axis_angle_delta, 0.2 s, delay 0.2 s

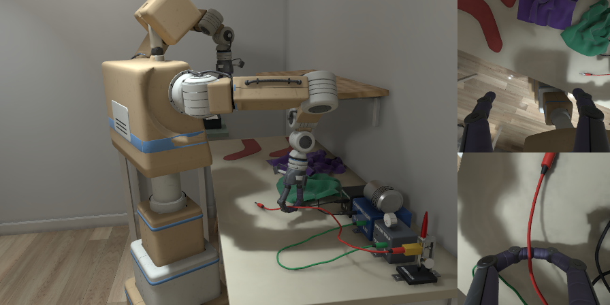R 298 -294 32, -25 -5 -97, 95 20 -25, 0, tips 0 -6 129, 0 4 129. L 344 160 343, 0 0 -100, 0 -100 0, 126, tips 0 75 146, 0 -74 147. Base. Camera -366 -1106 581, 47 83 -31, 86 -50 -5

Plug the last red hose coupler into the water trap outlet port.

right position: -0.6 -0.2 -1.0; rotation: -0.41 0.79 -0.46 0.2; gripper: 2.6; thumb: 0.0 -1.6 0.1; index: 0.0 1.7 0.1
left position: 0.0 0.0 0.0; rotation: 0.65 0.76 0.02 0.1
